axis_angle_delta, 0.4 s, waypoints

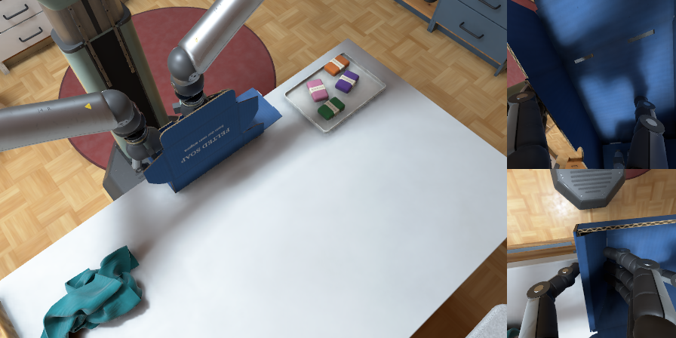R 385 -107 856, 1 12 -99, 3 99 12, 32, tips 0 -24 144, 23 26 146, 0 26 146, -23 26 146. L 357 48 847, -12 6 -99, 89 -44 -14, 126, tips 0 77 144, 23 -73 147, 0 -74 147, -23 -74 146. Base. Camera 1003 -242 1841, -39 28 -88, 64 77 -4

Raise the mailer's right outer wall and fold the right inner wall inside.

right position: 0.0 -0.1 -0.5; rotation: -1.00 0.01 0.01 2.8; gripper: 1.3; thumb: 0.0 0.6 -0.1; index: 0.0 -0.4 0.0; middle: 0.0 -0.5 0.0; ring: 0.0 -0.5 0.0
left position: -0.3 0.2 -1.0; rotation: 0.47 0.87 -0.13 4.0; gripper: 11.8; thumb: 0.0 -1.1 0.4; index: 0.0 -0.1 0.0; middle: 0.0 0.0 0.0; ring: 0.0 0.0 0.0
base: 0.0 0.0 0.0
